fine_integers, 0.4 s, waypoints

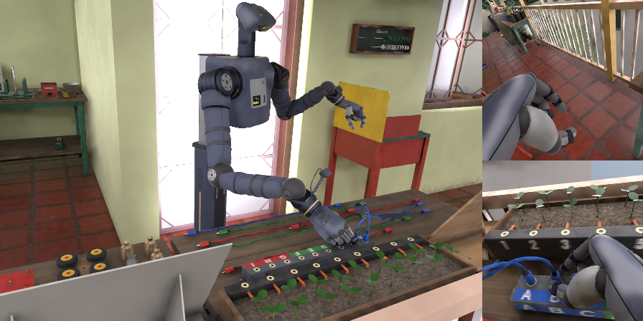R 666 -342 50, 48 52 -70, 77 -64 5, 2, tips 20 34 124, 16 58 126, 6 45 63, -10 42 56, -22 42 51. L 419 413 214, 36 -15 -92, -74 -65 -18, 15, tips 15 -26 124, 15 -67 125, 6 -43 75, -10 -40 66, -21 -39 60. Base. Camera 919 -1349 611, -51 80 -32, 83 55 4
66586,-34216,5041,-24013,-11518,-10303,232,1968,3436,12370,1570,5797,12583,628,4537,6270,-966,4219,5636,-2184,4170,5098,41858,41339,21359,-27687,13082,-6241,1481,1458,-2557,12416,1496,-6737,12502,613,-4340,7456,-1008,-4010,6602,-2148,-3908,5954,0,0,0

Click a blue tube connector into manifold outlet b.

66661,-34059,5261,-23965,-11426,-10207,1019,2002,2765,12389,1558,6556,12539,626,4587,6415,-970,4177,5830,-2152,4173,5092,41816,41379,21363,-27689,13081,-6251,1483,1466,-2565,12417,1464,-6784,12505,604,-4332,7457,-1020,-4032,6524,-2121,-3907,5963,0,0,4
